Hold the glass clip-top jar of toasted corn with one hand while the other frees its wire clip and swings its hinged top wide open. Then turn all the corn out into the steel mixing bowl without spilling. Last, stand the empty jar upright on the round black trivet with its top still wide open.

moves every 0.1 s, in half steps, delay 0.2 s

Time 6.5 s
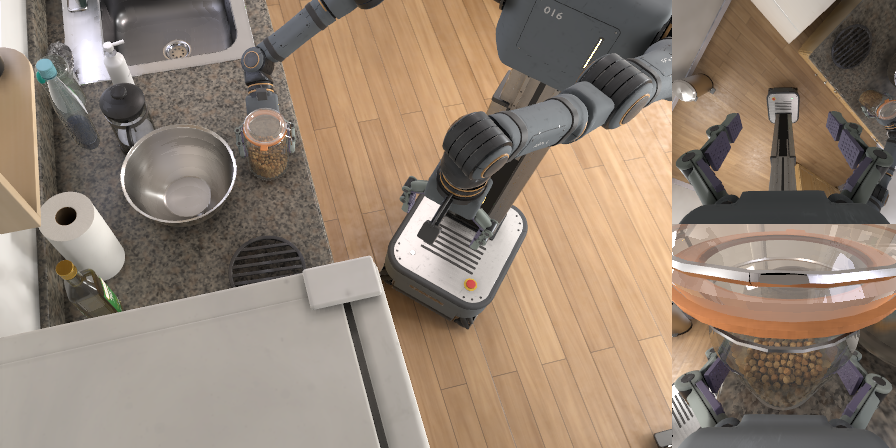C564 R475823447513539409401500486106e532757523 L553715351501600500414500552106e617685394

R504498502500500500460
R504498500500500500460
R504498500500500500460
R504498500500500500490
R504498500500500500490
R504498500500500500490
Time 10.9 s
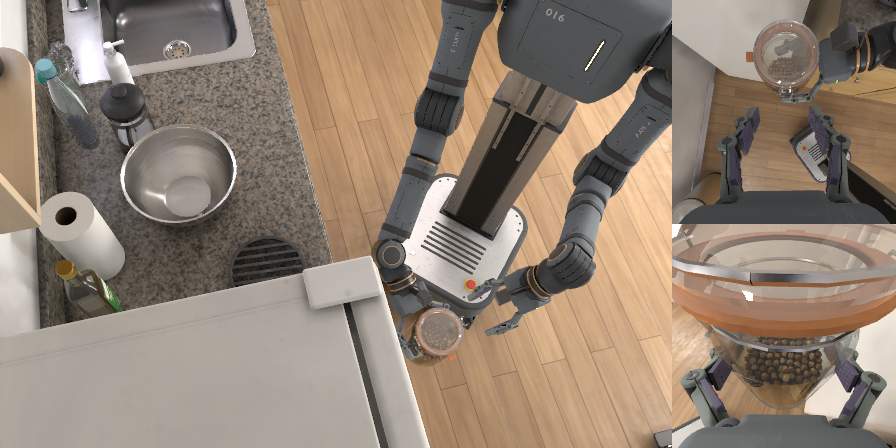C564 R571835334546547424414501448102e570768444 L593803343454588488460491591066e658781416

hold
R503490504
hold
hold
L502494508
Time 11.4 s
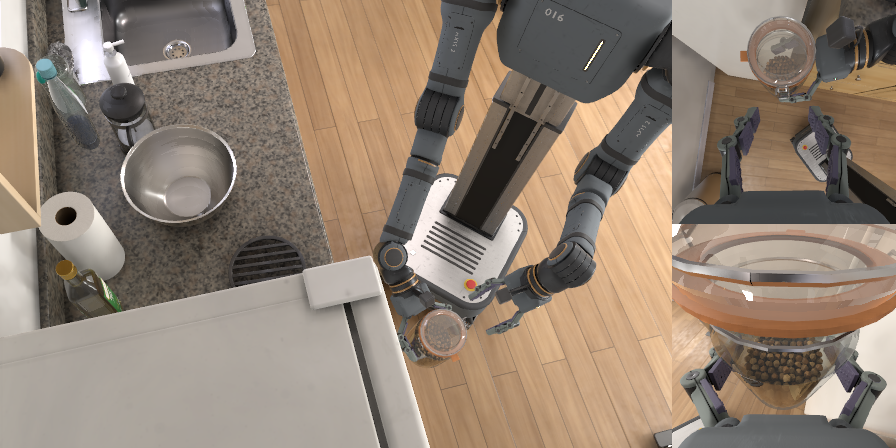C564 R572835333547547425415501447102e570767443 L593803343454588488460491591066e658781416

L502494508
hold
L502496505
hold
hold
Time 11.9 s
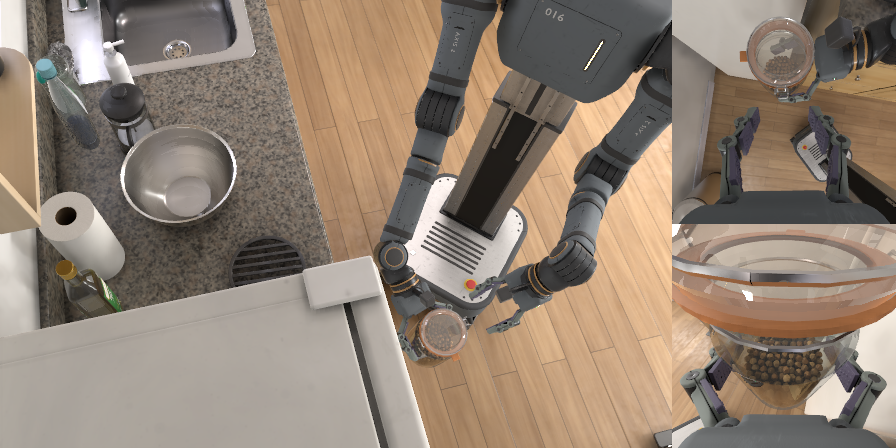C564 R572835333547547425415501447102e570767443 L593802344454588488460491591066e658781416

L503504506499500502460
L505514507496498507460
L509532509495498513460
L510544510492496519460
L510554510492496519460
L506558510492496519463
L498558508493498512500
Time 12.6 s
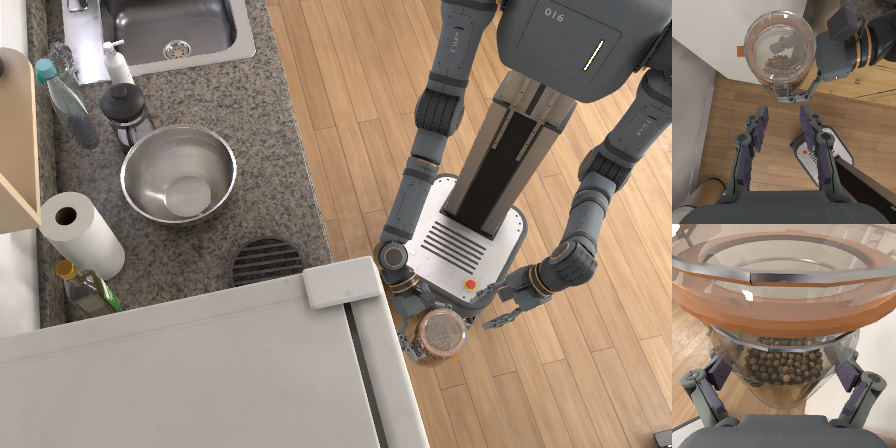C564 R572835333547547425415501447102e570767443 L594808345449585486459491591029e665784421

L491554504
L484542500
L479528498
L478514495
L476504494
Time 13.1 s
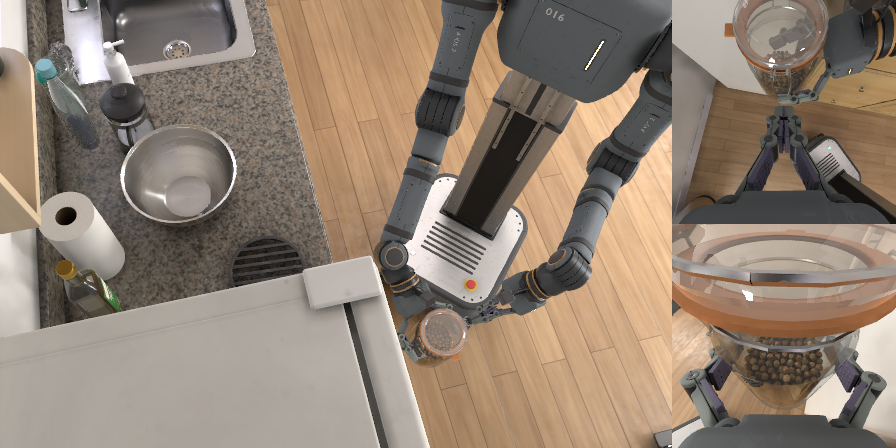C564 R572835333547547425415501448102e570767443 L593818345443580482459491591000e667785425

L477500492
L475496491
L477498492
L476496489
L476498489
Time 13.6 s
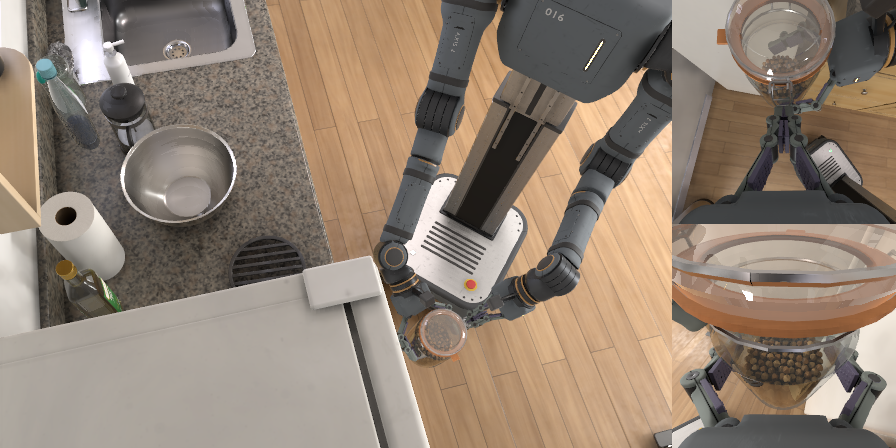C564 R571835333546547425415501448102e570767443 L589821343443581482459491591000e663784423

L485498494
L488496496
L492496498
L501496503
L511492508499498502540
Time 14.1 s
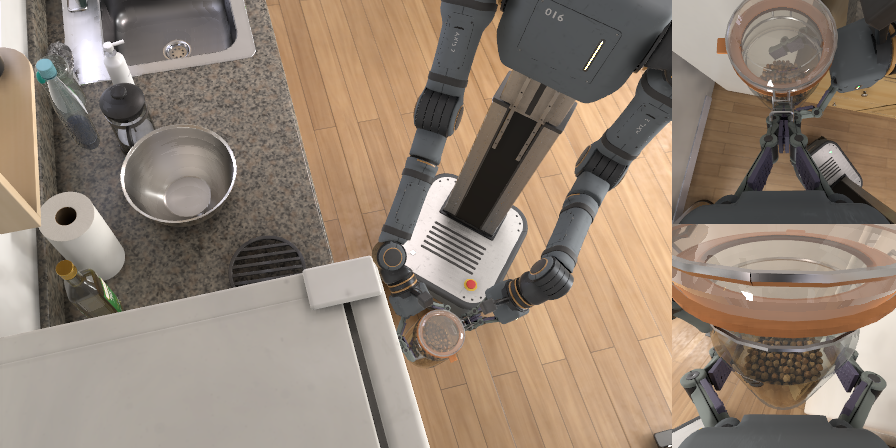C564 R571835333546547425414501448102e569767443 L586820342444581483459491591000e660783421

L530486516499500502540
L545478522499500502540
L554466527501500498540
L549452522502500496540
L534446514503500495540
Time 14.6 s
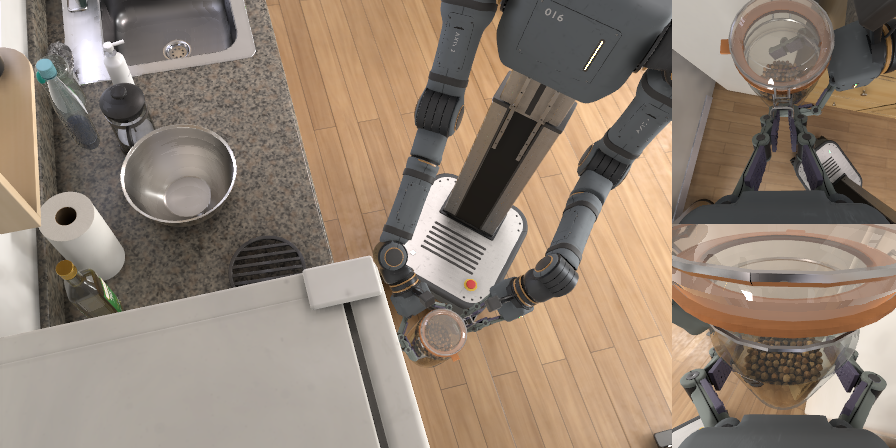C564 R572835333547547425415501447102e570767443 L590818343443580482459491591025e665784424

L514446503503500495540
L486456492502500496540
L461466484500500500531
L443474476
L436480475498500504500
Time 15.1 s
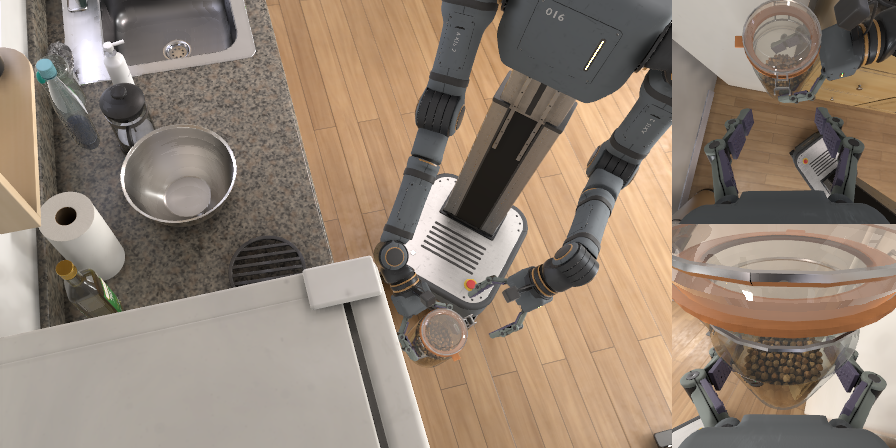C564 R572835333547547425415501447102e570767443 L595810345445582483458491590089e667784422

L444484477
L458488484498500504500
L477492492496500503500
hold
hold
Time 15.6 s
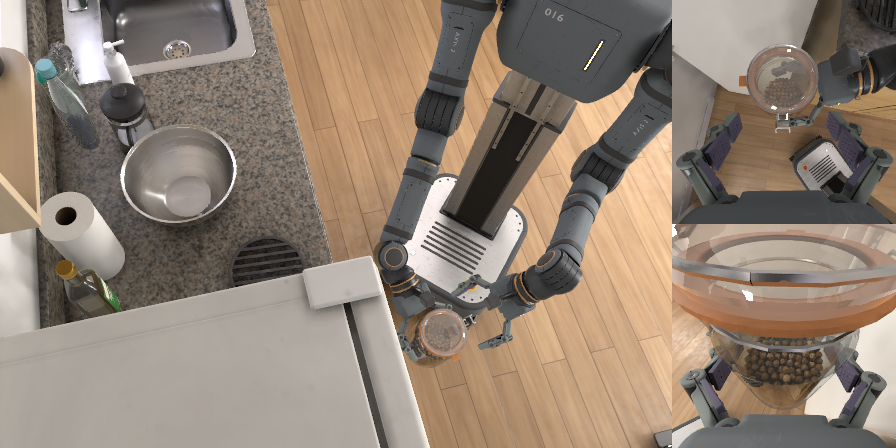C564 R572835333547547425415501447102e570767443 L584807339444581483459490590106e656781417

hold
hold
L499498502498500508500
L496500500494500515500
L491502500487498527500
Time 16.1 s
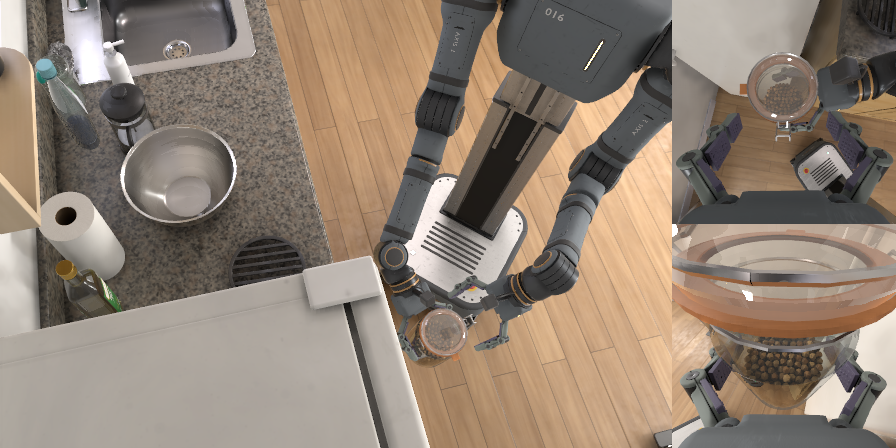C564 R572835333547547425415501447102e570767443 L582806339443580482459491591106e655781417

L488504498483498536500
L485506499482498542500
L484506496481498544500
L484506496482498542500
L483508493482496538500
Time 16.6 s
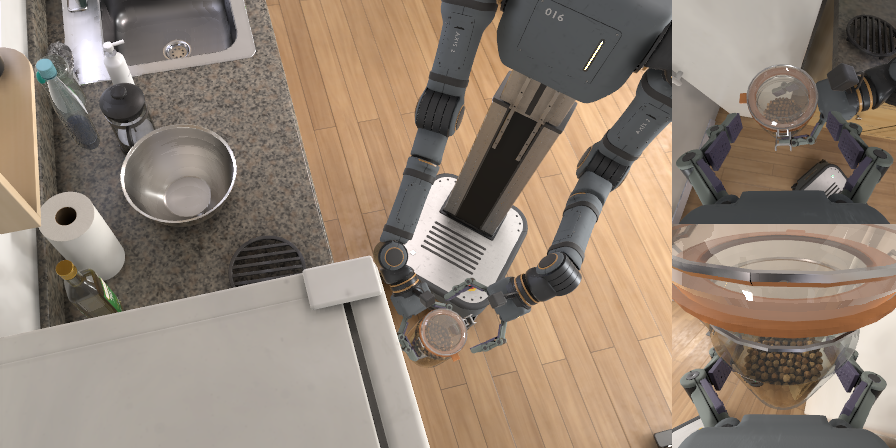C564 R572835333547547425415501447102e570767443 L579808338427563475460491591106e663783422

L483506493487496527500
L484508496493498517500
hold
L495500502498500504500
L498498504
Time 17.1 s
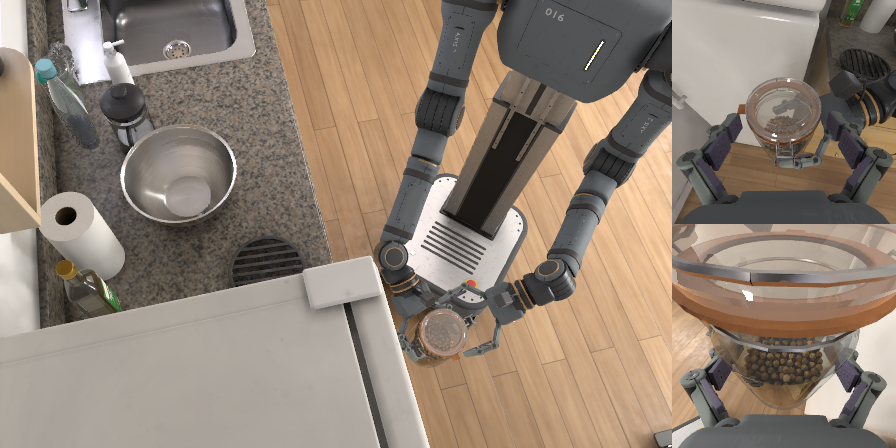C564 R572835333547547425415501447102e570767443 L576810336417547469461491591106e666784424

L500498504497500501477
hold
L500496504500500500500
hold
hold
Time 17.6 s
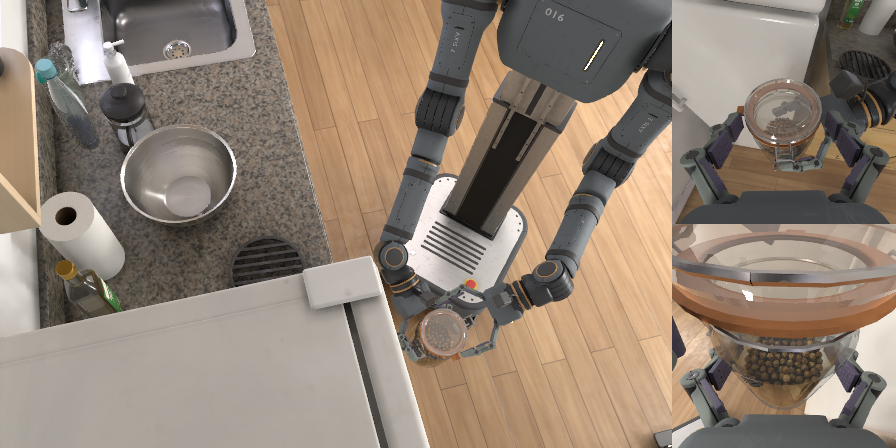C564 R572835333547547425415501448102e570767443 L575810336417546469461491591094e665784424

hold
L500496504500500500500
L501492503502500496500
L501486503504502493500
L499476502507502488500
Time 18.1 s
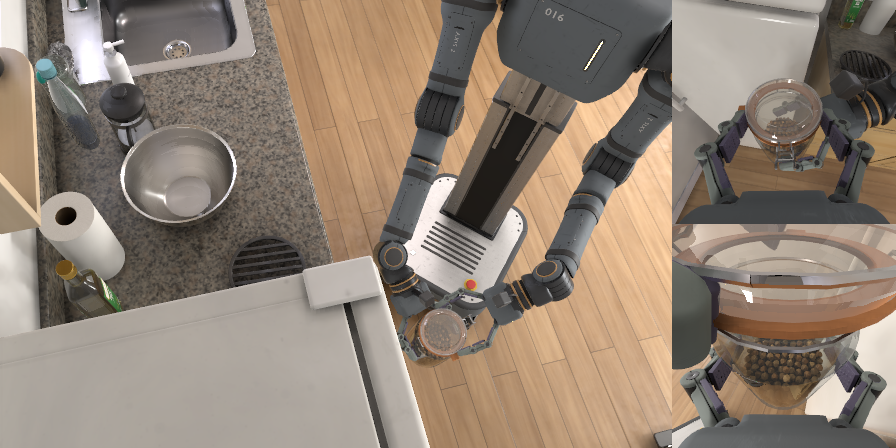C564 R572835334547547425415501447102e570767443 L575810336417547469460491591091e665784424

L497466501508502481500
L494458499511502476500
L491454495513502473500
L486452492513504471500
L482454490513504471500
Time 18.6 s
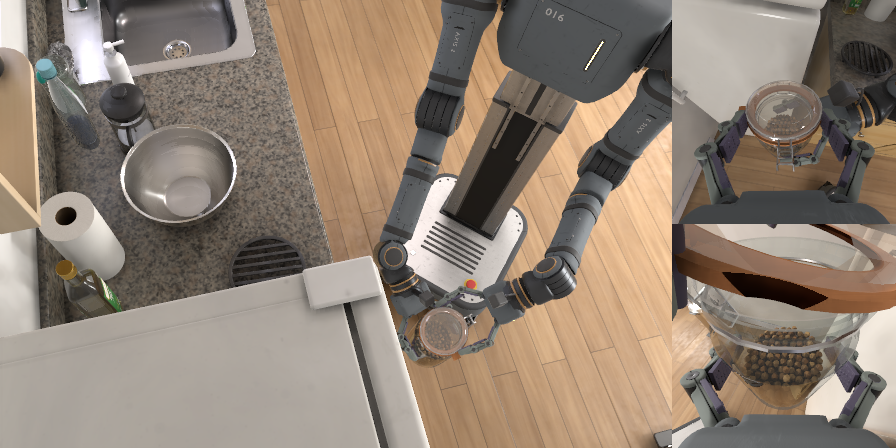C564 R572835333547546425415502448102e570767443 L575805335423558472460491591091e662783422

L478456490512504470500
L476458489511502472500
L472462489511502472500
L468466487512504470500
L466470486512504470500
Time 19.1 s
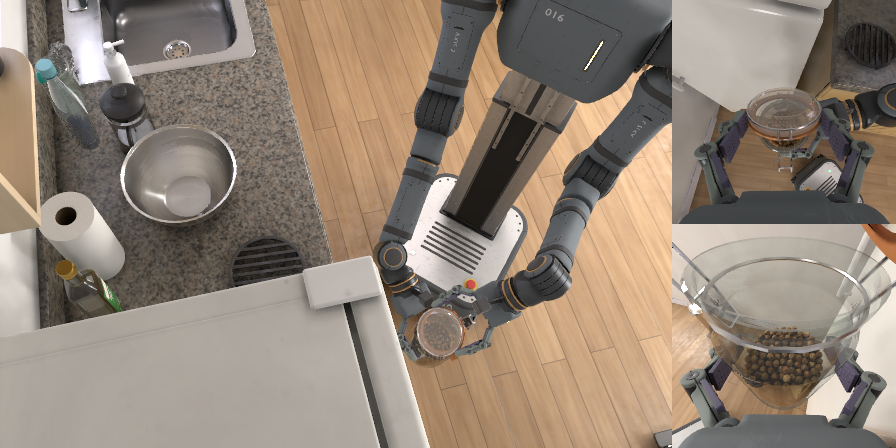C564 R572835333547546425415502448102e570767443 L571797333438576481460490591091e648776411

L465474485512504470500
L463480484511504472500
L462484486511504472500
L462490486511504472500
L462494486511504472500
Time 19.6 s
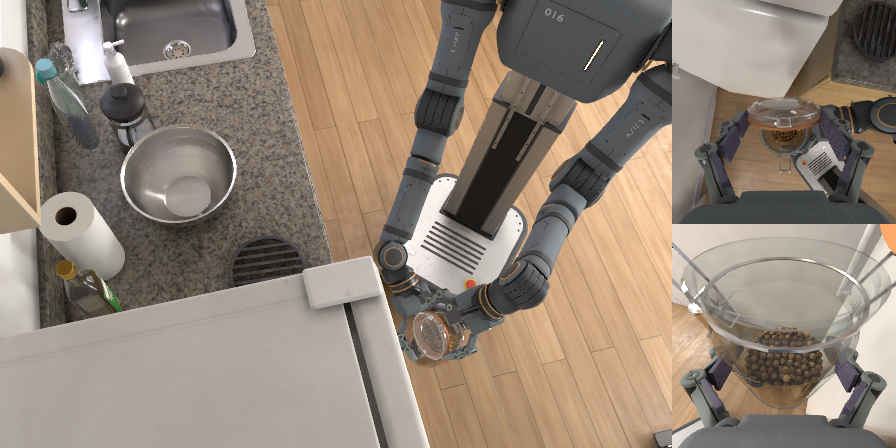C564 R572835333547546425414502448102e570768443 L563793329455589490460490591091e635764399

L461498488511504472500
L465502490510504473500
L473504492507504479500
L483504498505504487500
hold
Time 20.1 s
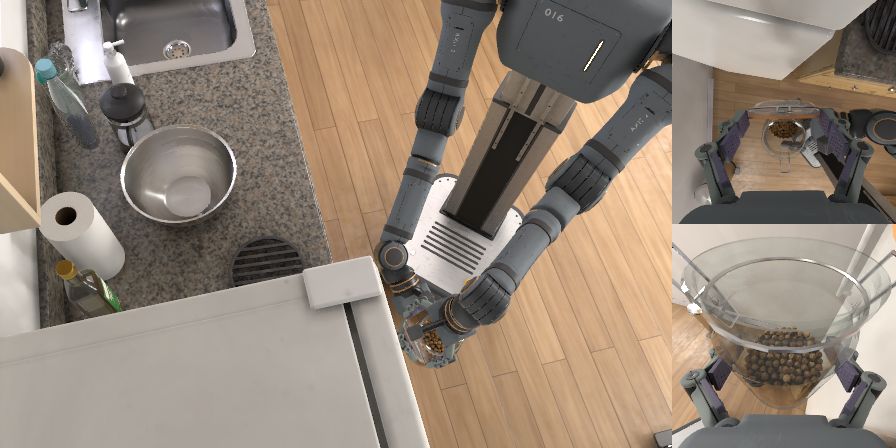C564 R572835333546546424414502448102e570768444 L556792326472596498460491591091e627747390

L502498505501502498515
hold
hold
hold
hold
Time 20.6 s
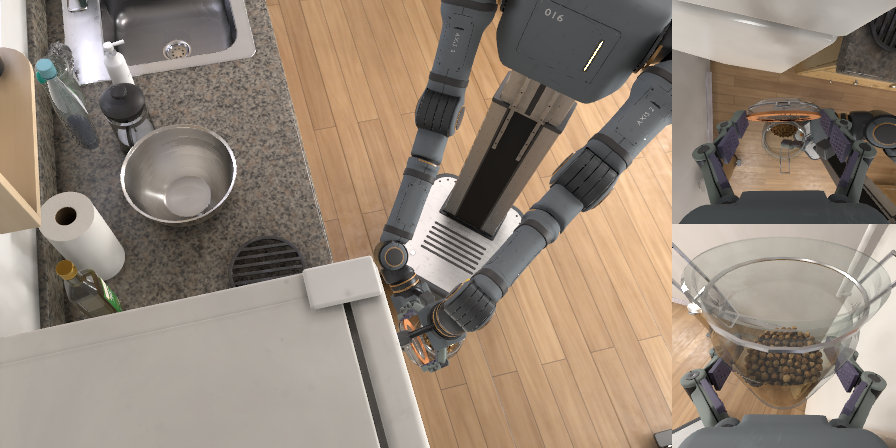C564 R572835333547547425415501447102e570768443 L554793325477597500460491591102e624735385

hold
hold
L508486507
L511474508
L516456509
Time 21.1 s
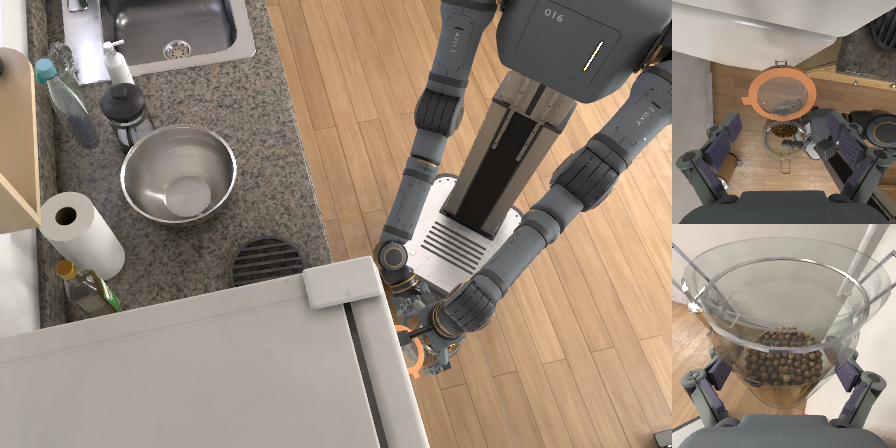C564 R572835333547547425415501447102e570768443 L554793325477597500460491591106e624735385

L519444508
L519444508
L515452506
L512468507
hold
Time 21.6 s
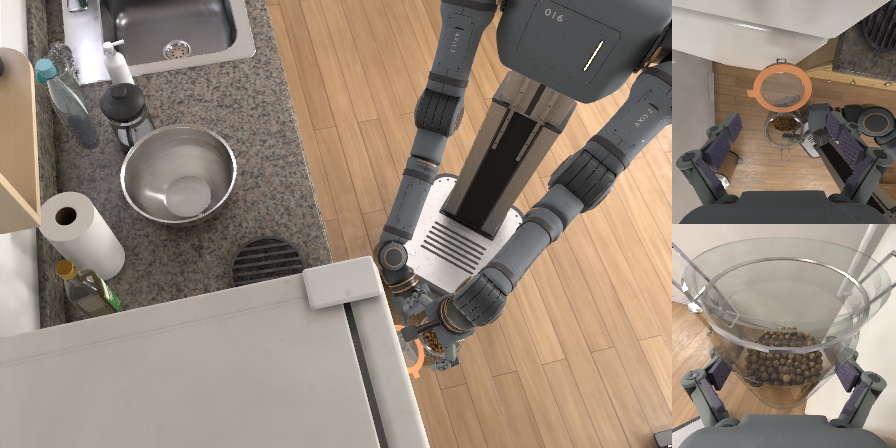C564 R572835333547547425415501447102e570767443 L556784325476597500460491591106e625738386

hold
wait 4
L505496507
hold
hold
hold
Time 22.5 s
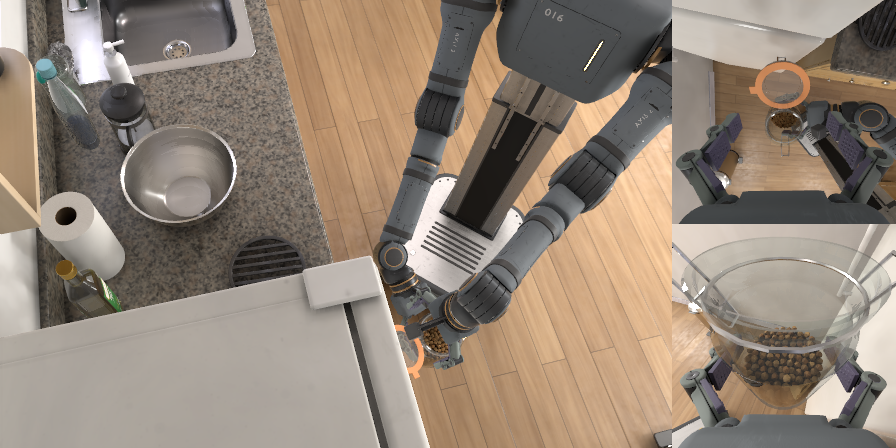C564 R572835333547547425415501447102e570768443 L557782325477597500460491591106e625738386

R499492515497498501500 L506488497496500500500
R495494529495494502500 L509478487493498501500
R492496557492492502500 L518458467486496501500
R487496582490490501500 L526440448480492503500
R478494613491494500500 L534420429473490504500
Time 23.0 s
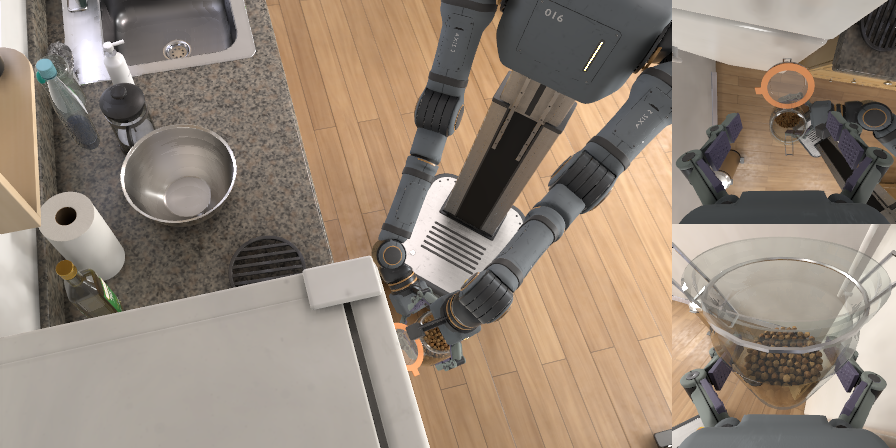C564 R571835335548546425416500446102e570769445 L557781323476597498460492591106e625739386

R464490633493500496500 L539406419469488506500
R445480643498510492500 L540404417468488505500
R428468641501520489500 L538412425469488506500
R408452628505528487500 L530432444475490505500
R394438611506532485500 L521452461482494504500
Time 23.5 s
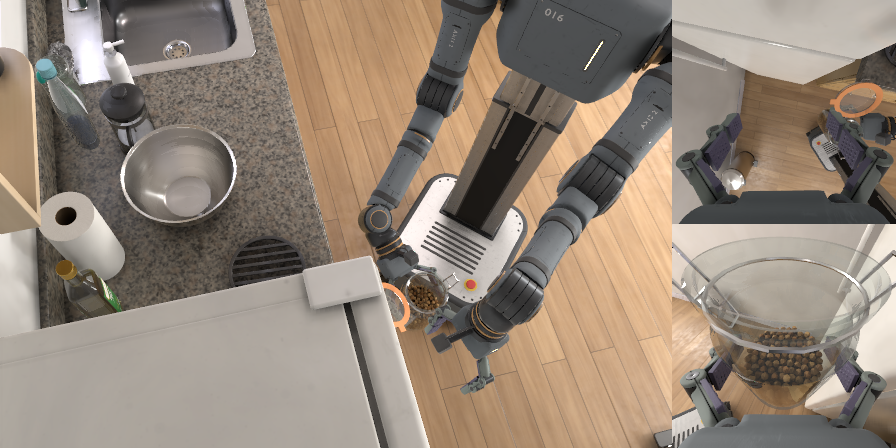C564 R564834358548542423416500446102e574781466 L564765308475594479454507588106e627736382

R379426594504536484500 L513474480490496501500
R371420578502536483500
R364416567502538480500
R361416559502538480500
R358416553501540478500
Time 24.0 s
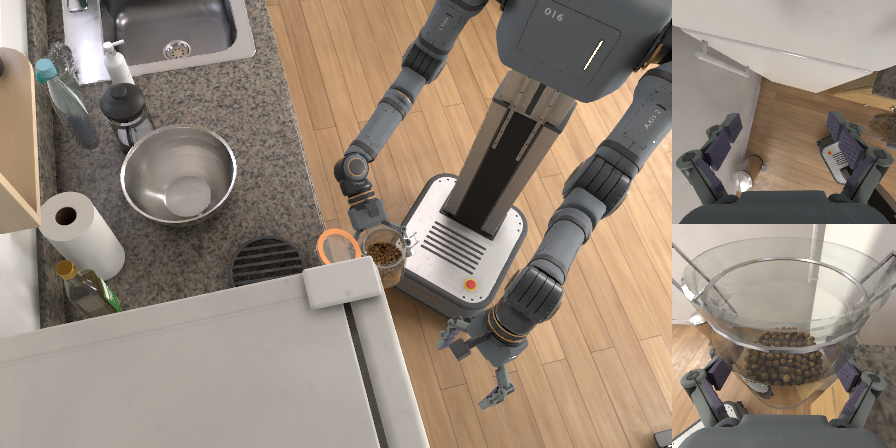C564 R542822378534540415406511467102e568784492 L567758301474591469450515585106e629734380

R353416548500542475500 L505496503
R351418544497542471500
R348420541497544469500
R347422540495544468500
R345424539495546468500
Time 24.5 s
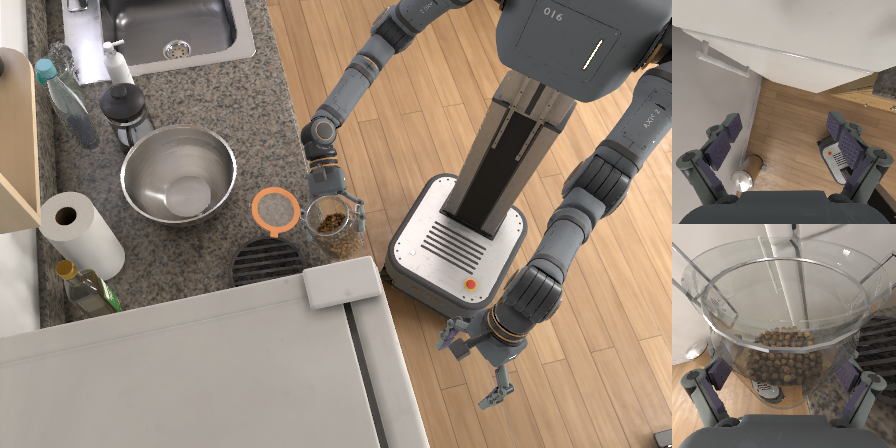C564 R513807388518536409405529493102e550776507 L567758301474591468450515585106e629734380

R342426540493546467500
R341426541490546467500
R342432544489546467500
R346436544486544467500
R364444542487540470500
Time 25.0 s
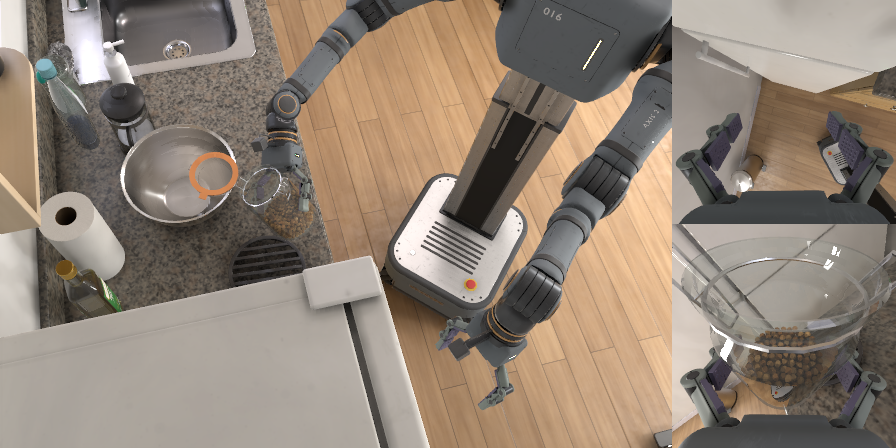C564 R479793396496530405418554520102e533762514 L567758301474591468450515585106e629734380

R383452539487534473500
R415462531490526481500
R442472523493520487500
R469480515
R485486510
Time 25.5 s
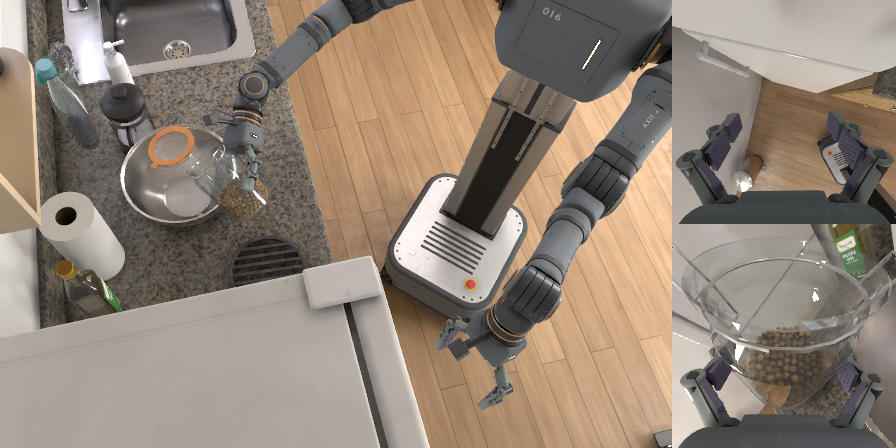C564 R457786402481524405435570531102e527757513 L566758301474591468450515585106e629734380

hold
hold
hold
hold
R505492503500500500500
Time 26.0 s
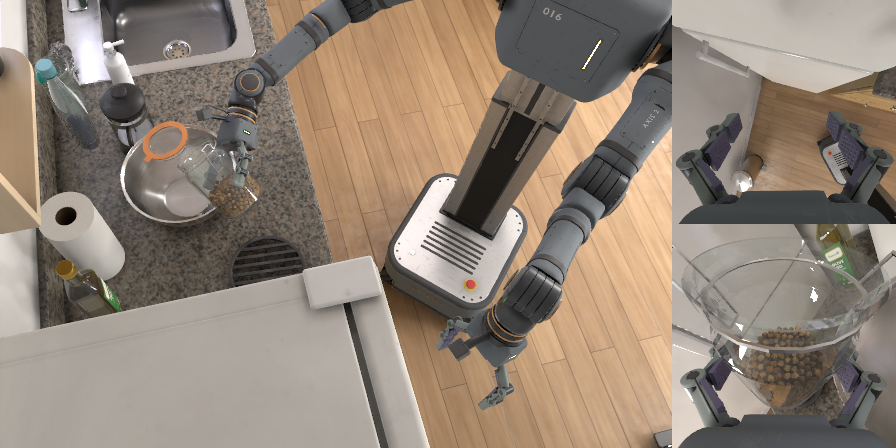C564 R455785403478524405437570533102e527757512 L567758301474591468450515585106e629734380

hold
L508498502
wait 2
R507492504497502496500 L508496502
R508492502494502490500
R509492500487502477500
R510492499483502468500
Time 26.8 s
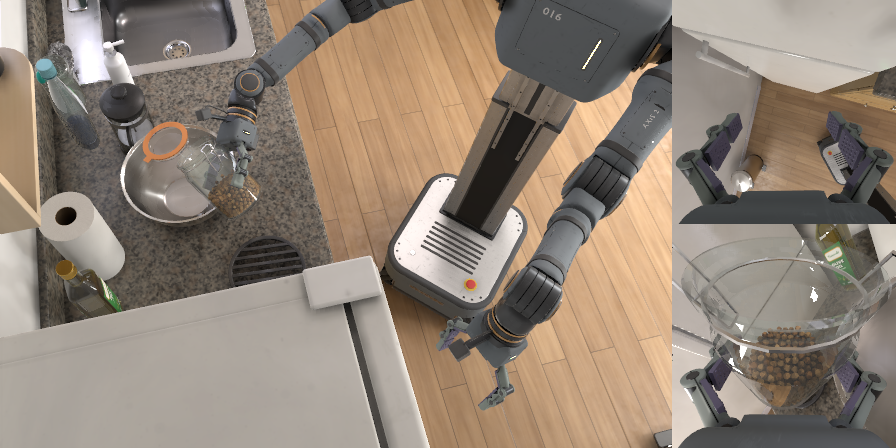C564 R455785403478524405438572532102e527757512 L567758301474591469450515585106e629734380

R508492498479504459500
R507492499476504455500
R504492502476504453500
R501488503476504453500
R498488504476504453500
